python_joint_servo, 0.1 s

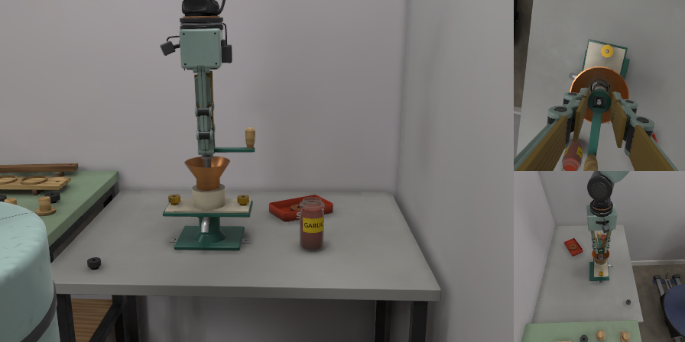R joints 59 45 100 0 36 73, 444 -683 235, 0 0 -100, 75 -66 0, 33. Torso joints 150. Base. Camera -550 45 512, 72 -64 -27, -66 -75 -1
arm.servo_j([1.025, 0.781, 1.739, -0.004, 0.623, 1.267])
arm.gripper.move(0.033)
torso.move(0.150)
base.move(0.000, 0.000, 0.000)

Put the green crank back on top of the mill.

arm.servo_j([1.024, 0.787, 1.741, -0.005, 0.615, 1.268])
arm.gripper.move(0.000)
